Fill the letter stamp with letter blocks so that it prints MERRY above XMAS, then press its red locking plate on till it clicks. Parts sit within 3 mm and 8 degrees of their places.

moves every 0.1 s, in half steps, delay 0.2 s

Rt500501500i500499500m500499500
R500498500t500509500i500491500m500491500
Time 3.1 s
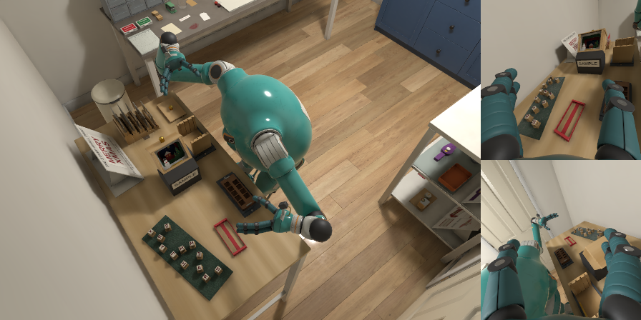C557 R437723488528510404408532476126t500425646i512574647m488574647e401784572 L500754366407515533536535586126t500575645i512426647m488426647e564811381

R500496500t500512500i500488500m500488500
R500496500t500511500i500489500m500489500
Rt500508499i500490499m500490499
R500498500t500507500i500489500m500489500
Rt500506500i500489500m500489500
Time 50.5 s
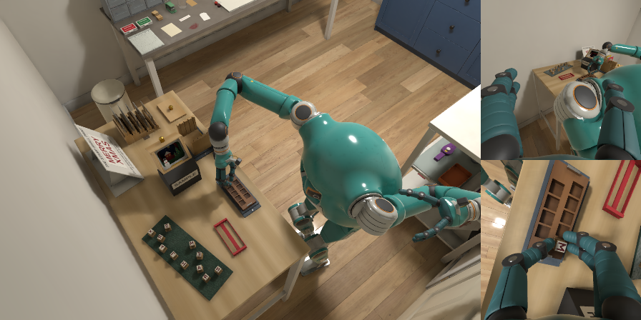C557 R480795419512592462450472418017t500481645i512513644m488518647e488751514 L620733352400509499499501600126t500575645i512426647m488426647e673789395

R492488478500520498500
R486496458498538496500t500499500
R478496438496556494500
R472496422494570494500
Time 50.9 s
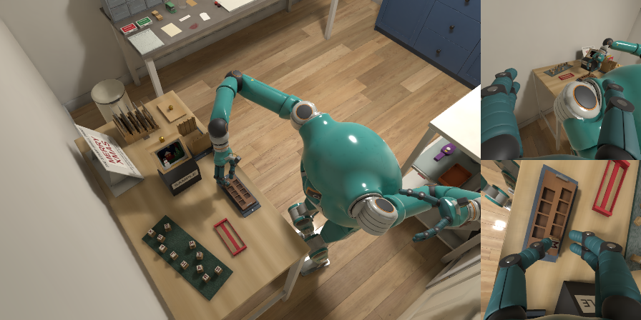C557 R479789417509592461444472422026t500478645i512521646m488522647e487748512 L620733352400509499499501600126t500575645i512426647m488426647e673789395

R470498410492580494500
R468498406492584496500e472486412
R468500406490584498500e476486402
R468504406490584498500e482486392
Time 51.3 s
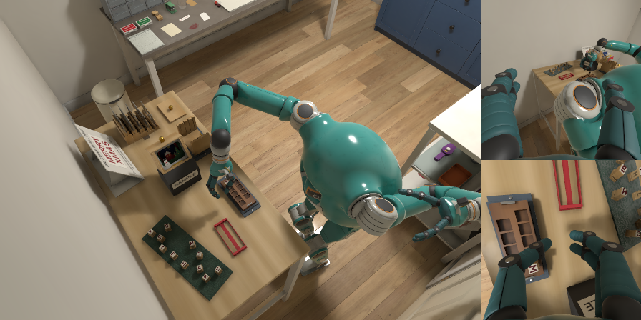C557 R473788401493590457412474461027t500477645i512522646m488522647e481748500 L620733352400509499499501600126t500575645i512426647m488426647e674789395

R468506404490584500500e489492378
R468508404488584504500e499496368
R470512404488584504500
R470512406490582506500
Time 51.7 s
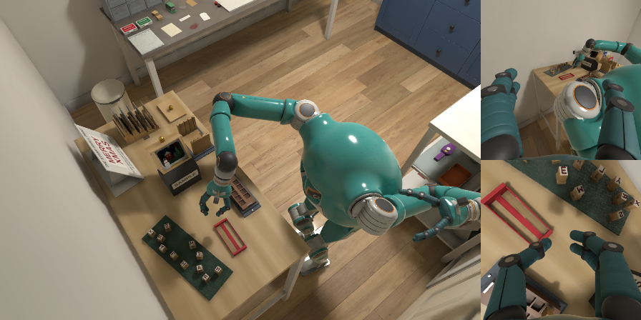C557 R465789380468588463406476523027t500477645i512522646m488522647e477745475 L620733352400509499499501600126t500575645i512426647m488426647e674789395

R470516408492580506500
R472516418492572506500
R476514430494562508500
R480512446496548508500
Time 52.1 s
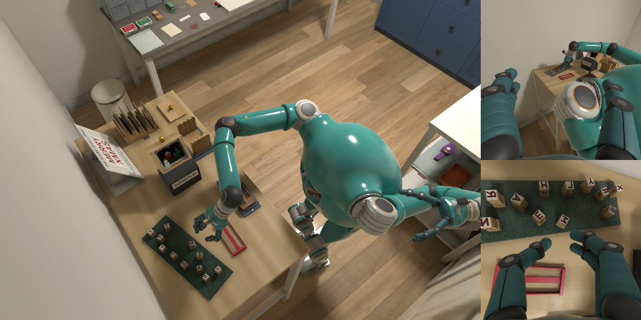C557 R457792359449584484438477575027t500477645i512522646m488522647e482745443 L620733352400509499499501600126t500575645i512426647m488426647e674789395

R488510462498534504500
R492508478498520502500
R496504490498510502500
hold
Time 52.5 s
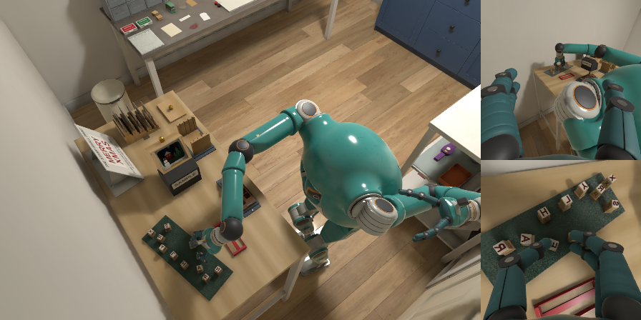C557 R453795347443582502471478593027t500477645i512522646m488522647e495748420 L620733352400509499499501600126t500575645i512426647m488426647e674789395

hold
hold
R500510496502500500500t500501500m500499499
R502518494t500503499i500498500m500496499
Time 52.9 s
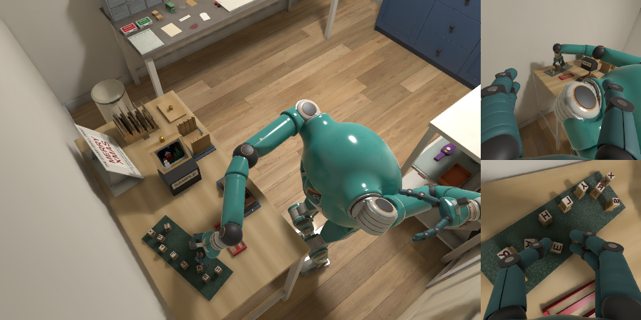C557 R452795346443582504475478594027t500477645i512522646m488522647e497748418 L620733352400509499499501600126t500575645i512426647m488426647e674789395

R502522494t500503500m500497500
R500522500t500502500i500499500m500498500
R500516500t500505499i500497499m500497499
R500506500t500500501i500500501m500499500
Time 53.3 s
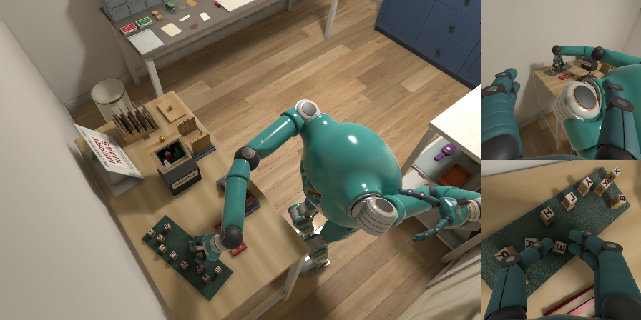C557 R452799345443582505475477594023t500479645i512520646m488519646e499750416 L620733352400509499499501600126t500575645i512426647m488426647e674789395

Rt500503499i500497499m500497499
Rt500499501i500501501m500501501
Ri500499500
hold
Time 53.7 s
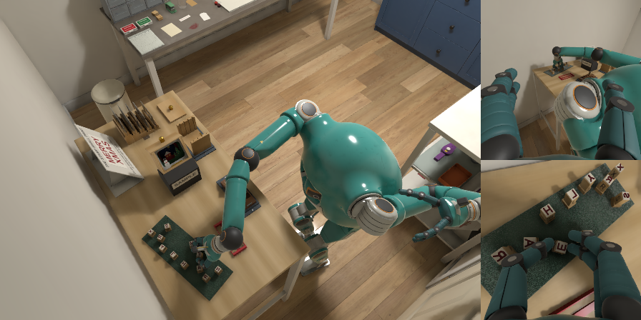C557 R452800345443582504475478594019t500481645i512519646m488517646e498751416 L620733352400509499499501600126t500575645i512426647m488426647e674789395

Rt500503500i500497500m500496500
R500502500500502500500t500505500i500496500m500495500
R500504500498502500500t500505500i500496500m500495500
Rt500504500i500496500m500496500
Rt500499500i500496500m500500499
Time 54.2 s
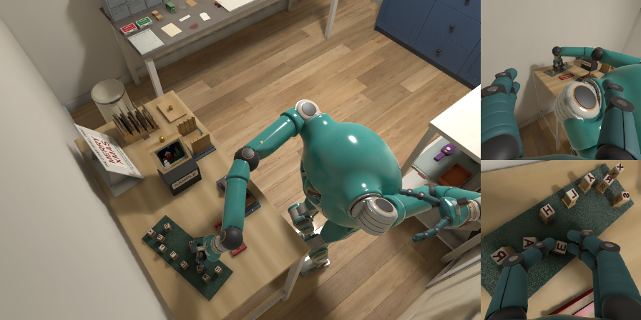C557 R452801345443582505476478594016t500483645i512517646m488516647e498751416 L620733352400509499499501600126t500575645i512426647m488426647e674789395

Rt500503499i500499500m500497499
R500498500t500506498i500498499m500494498
R500488500t500509496i500496498m500492497
R500476500
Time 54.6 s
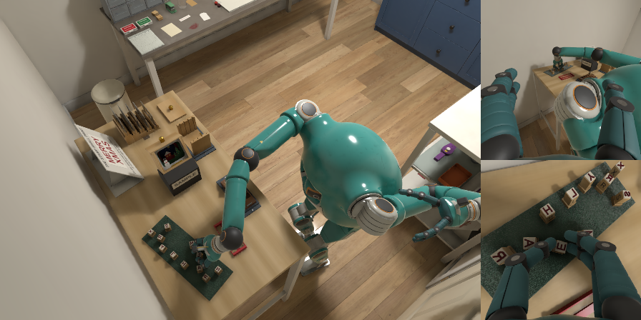C557 R452801345443582504476478595013t500484646i512513646m488515647e498752416 L620733352400509499499501600126t500575645i512426647m488426647e674789395

R500460502t500508497m500491497
R500452502m500490497
R504466510500492500500t500506498
R508484520500482498500
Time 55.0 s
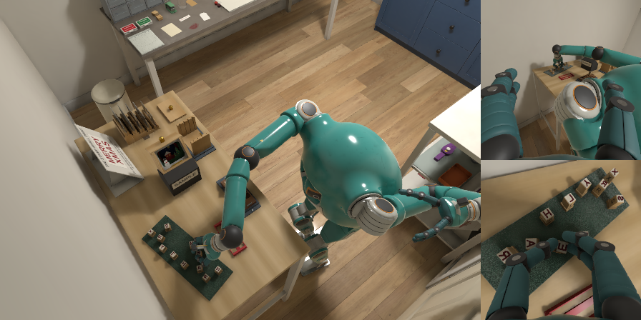C557 R452796345443582504476478595008t500487644i512510645m488516647e498749416 L620733352400509499499501600126t500575645i512426647m488426647e674789395

R512492536500468496500
R518490548498456494500
R524490560498446492500
R530490574500434492500
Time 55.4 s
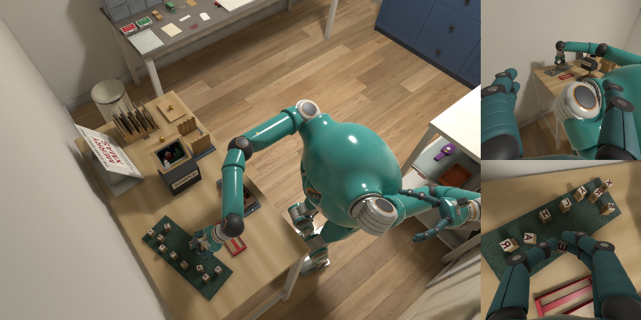C557 R454790349443582496463479590008t500487645i512509644m488516647e491745426 L620733352400509499499501600126t500575645i512426647m488426647e674789395

R534488584502424490500
R534488588502418490500
R534490588504416488500
R536494588506414490500
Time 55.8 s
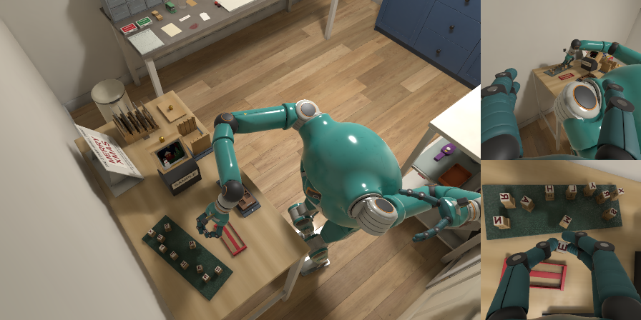C557 R461788364456585471424482563008t500487645i512509644m488516647e479744455 L620733352400509499499501600126t500575645i512426647m488426647e674789395

R536496586506416490500
R534498584508416492500
R534500584508414492500
R536504584510414494500m500489496
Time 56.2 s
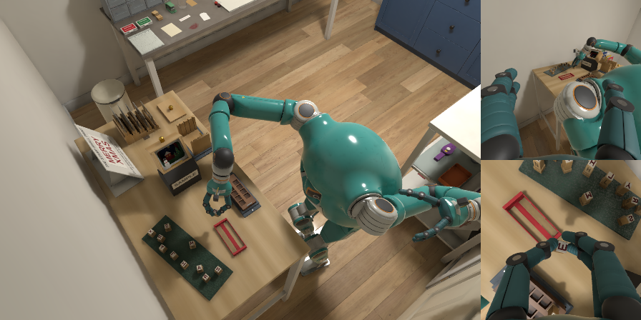C557 R470786384486588455401487504008t500487645i512509644m488516647e477748483 L620733352400509499499501600126t500575645i512426647m488426647e674789395

R534506580510420496500
R530506570508428496500
R526506556508440496500
R518506540506456498500
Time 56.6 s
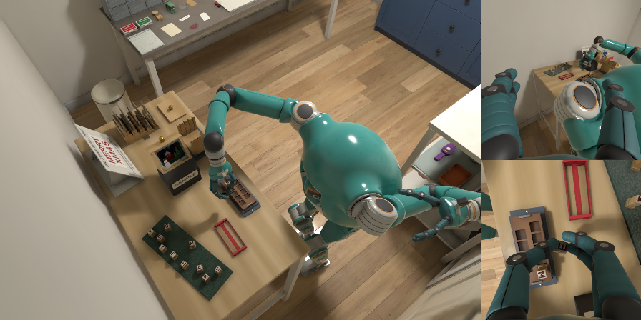C557 R478787402515591462417491445008t500487645i512509644m488516647e480751496 L620733352400509499499501600126t500575645i512426647m488426647e674789395

R510508524504472500500
R506510512502486500500
R502514506
R500518502
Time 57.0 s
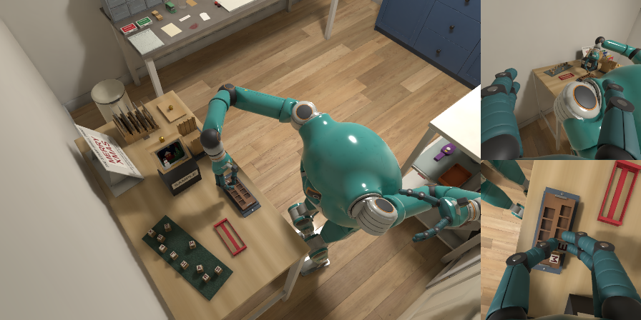C557 R483788412527592473441494419008t500487645i512509644m488516647e480753499 L620733352400509499499501600126t500575645i512426647m488426647e674789395

R500518500
R500512500500498500500
hold
R500502498
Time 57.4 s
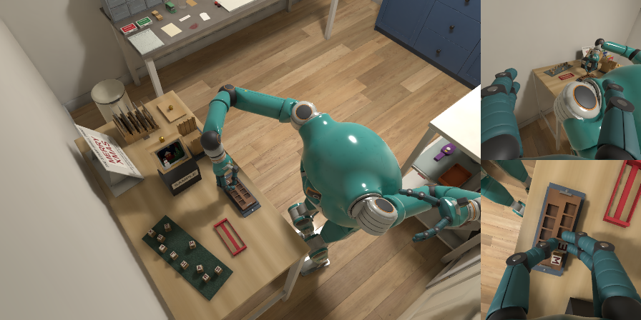C557 R483792413528592474443495418008t500487645i512509644m488516647e480755499 L620733352400509499499501600126t500575645i512426647m488426647e674789395

hold
R500500500
hold
hold
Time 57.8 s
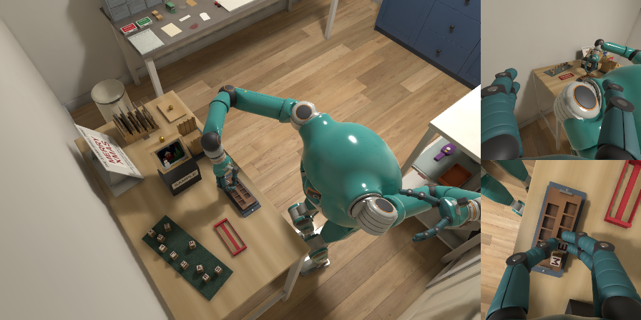C557 R483792413528592475443495418008t500487645i512509644m488516647e480755499 L620733352400509499499501600126t500575645i512426647m488426647e674789395

R498506502500502500500t500505498m500488495
R496512504498504500500
R498512502
R500510500
R500506494
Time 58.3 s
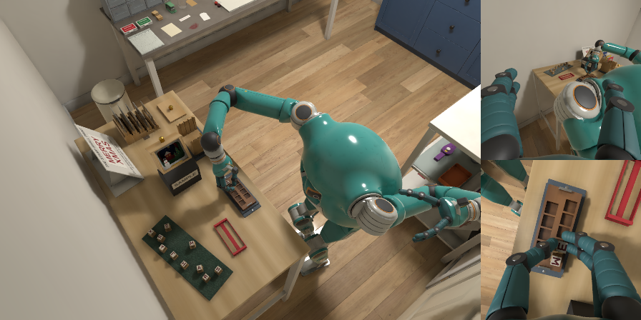C557 R483794413528592473442494419008t500487645i512509644m488515647e481756500 L620733352400509499499501600126t500575645i512426647m488426647e674789395

R498504492498500500500e500494500
R498504498486502502500e510500526
R500506508474500502500
R500508514470500502500
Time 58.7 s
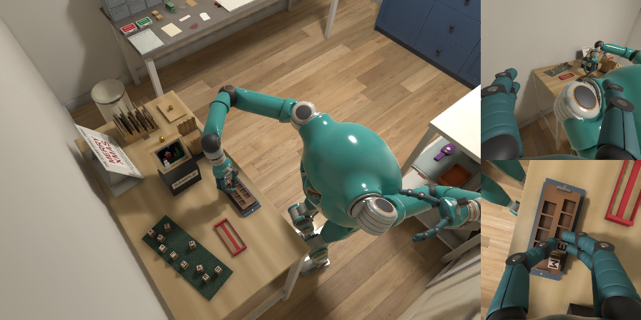C557 R483795412528592471442492419008t500487645i512509644m488515647e481756500 L620733352400509499499501600126t500575645i512426647m488426647e674789395

R500508512472500502500
R500504508482500502500
hold
hold
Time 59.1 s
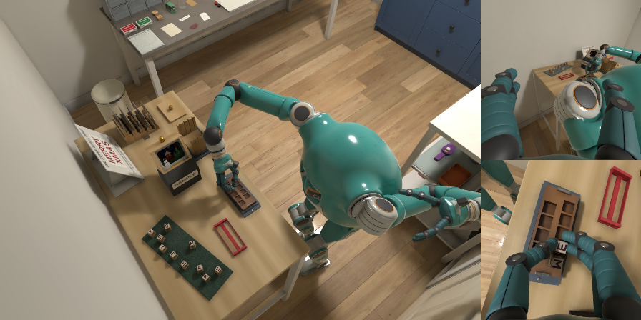C557 R483797414526585453442475422008t500487645i512509644m488515647e486759512 L620733352400509499499501600126t500575645i512426647m488426647e674789395

hold
R500502500t500503499m500494498
R500502500500500498500t500501500m500499500
Rt500498500i500502500m500502500
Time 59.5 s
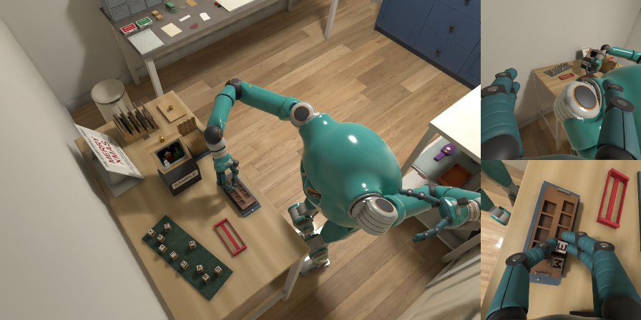C557 R483797414526584452442474423008t500487645i512509644m488515647e487760513 L620733352400509499499501600126t500575645i512426647m488426647e674789395

R500498500t500497500i500503500m500503500
R500490500t500496499i500505500m500504499
R500478500t500493500i500508501m500506500
R500466500i500508501m500504500
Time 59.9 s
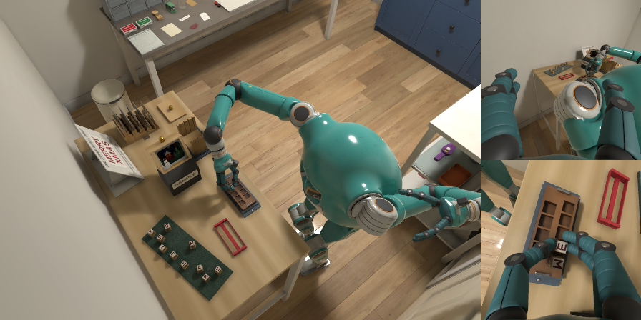C557 R483797414526584452442474423013t500484645i512511644m488517647e487760513 L620733352400509499499501600126t500575645i512426647m488426647e673789395

R498462498i500507502
R490472492500504500500i500505501
R480488484500510500500t500499500i500503501
R462496470500518500500
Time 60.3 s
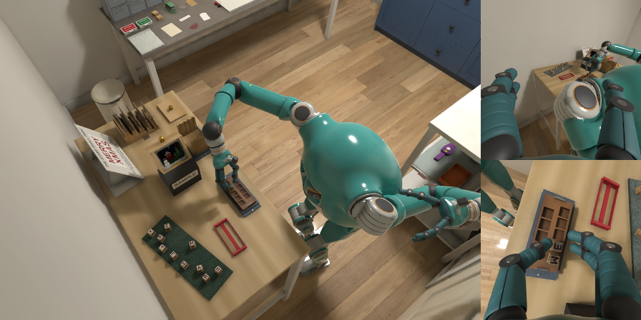C557 R482790414526584452441474423025t500478645i512519646m488521647e486757512 L620733352400509499499501600126t500575645i512426647m488426647e673789395

R444496454500526498500
R428496442500534498500e478496452
R420498436500538498500e478494446
R418500434500538498500e480498442
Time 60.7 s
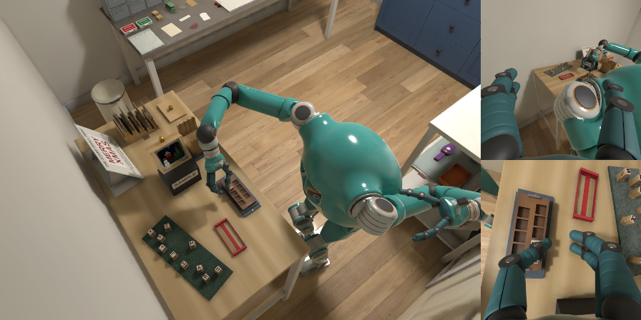C557 R472788406519583448430475434026t500478645i512521646m488521647e483758507 L620733352400509499499501600126t500575645i512426647m488426647e673789395

R416502434498540498500
R416504434498540500500
R414508432500540500500
R416510432500540500500
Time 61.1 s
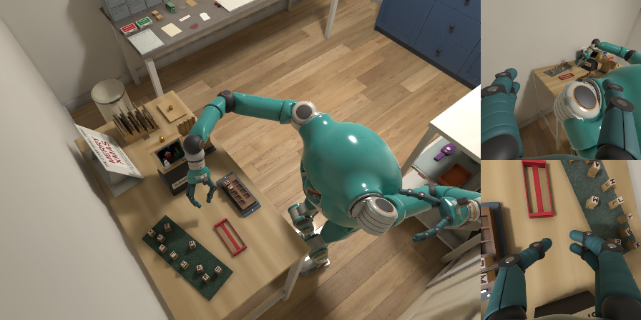C557 R453788391505583445413477457026t500477645i512521646m488521647e478757493 L620733352400509499499501600126t500575645i512426647m488426647e674789395

R416512432498540500500
R416516434498540500500
R418518434498540500500
R424516440498536500500
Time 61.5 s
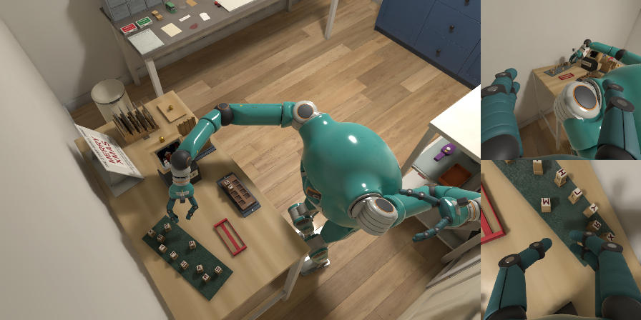C557 R434791377490583445404478484026t500477645i512521646m488521647e476757475 L620733352400509499499501600126t500575645i512426647m488426647e673789395

R436516448498532502500
R454512462498524502500
R468510476498516502500
R482506488
